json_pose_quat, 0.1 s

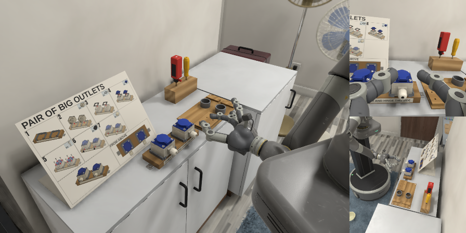R 528 45 150, 91 41 0, 41 -91 4, 33, tips 0 -30 176, 30 124 157, 0 27 178, -30 124 157. Base. Camera -88 411 674, 76 -29 -58, -36 -93 -1
{"arm": {"position": [0.528, 0.045, 0.150], "rotation": [0.136, -0.689, -0.161, -0.693], "gripper": 0.033, "thumb": [0.000, -0.030, 0.176], "index": [0.030, 0.124, 0.157], "middle": [0.000, 0.027, 0.178], "ring": [-0.030, 0.124, 0.157]}, "base": [0.000, 0.000, 0.000]}

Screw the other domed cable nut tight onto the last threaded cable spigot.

{"done": true}
